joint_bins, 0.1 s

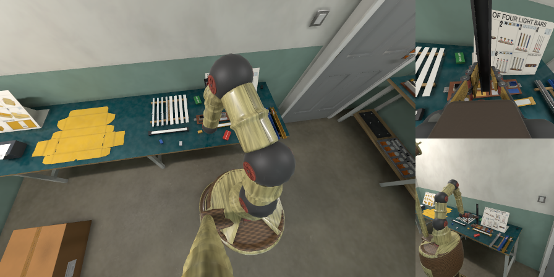R joints -16 20 39 111 34 -53 -21, 651 55 937, 84 -21 -49, -12 -97 22, 29. Torso joints 256. Base. Head -9 64. Camera 38 185 1725, 43 -7 -90, -15 -99 0

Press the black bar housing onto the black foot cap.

124 138 136 117 119 108 144 37 128 128 128 128 128 128
